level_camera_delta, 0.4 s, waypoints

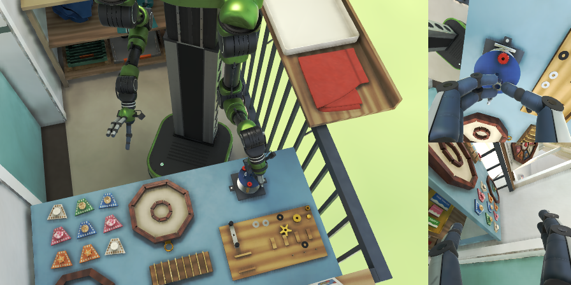R -345 1521 770, -20 14 -97, -29 -95 -8, 126, tips 0 -75 146, 12 74 147, -12 74 147. L 206 1537 631, -2 100 5, 46 6 -89, 4, tips 0 11 129, 12 -11 131, -12 -10 130. Base. Camera 1674, 3 89 45, 100 -3 0

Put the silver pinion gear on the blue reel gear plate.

R500500500500500500500t500500500i500500500m500500500 L494513504501502501496t500497498i500504497m500503499 B500500500
